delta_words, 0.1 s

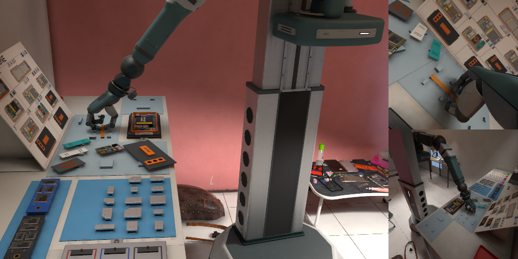R -287 529 1262, 4 100 7, -98 5 -17, 0, tips 18 35 106, 19 56 107, 7 43 72. Base. Camera 527, 1 38 93, 100 -3 0

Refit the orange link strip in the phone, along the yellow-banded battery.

R right 0t500502499i500498499m499500498 B500500500
